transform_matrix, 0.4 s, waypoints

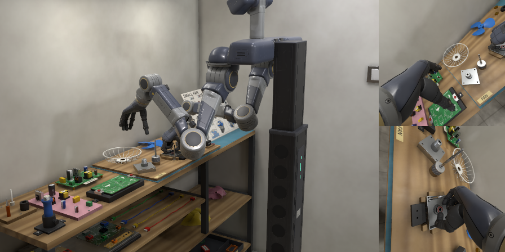R 438 49 855, 5 -21 -98, 63 77 -13, 12, tips 18 28 106, 17 65 108, 7 44 74, -9 40 66, -22 40 59. L 410 338 1040, 0 0 -100, -98 21 0, 96, tips 15 12 123, 21 -106 124, 4 -106 125, -13 -107 122, -28 -104 102. Base. Camera -680 1646 1476, 52 -82 -24, -84 -53 -2
right matrix: -0.776 0.629 0.052 0.438 0.607 0.766 -0.211 0.049 -0.173 -0.132 -0.976 0.855; gripper: 0.012; thumb: 0.018 0.028 0.106; index: 0.017 0.065 0.108; middle: 0.007 0.044 0.074; ring: -0.009 0.040 0.066; little: -0.022 0.040 0.059
left matrix: -0.212 -0.977 -0.001 0.410 -0.977 0.212 0.001 0.338 0.000 0.001 -1.000 1.040; gripper: 0.096; thumb: 0.015 0.012 0.123; index: 0.021 -0.106 0.124; middle: 0.004 -0.106 0.125; ring: -0.013 -0.107 0.122; little: -0.028 -0.104 0.102
base: 0.000 0.000 0.000

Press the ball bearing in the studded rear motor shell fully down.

right gripper: 0.004; thumb: 0.018 0.031 0.106; index: 0.018 0.058 0.108; ring: -0.010 0.040 0.066
left matrix: -0.212 -0.977 -0.001 0.410 -0.977 0.212 0.002 0.338 -0.002 0.002 -1.000 1.040
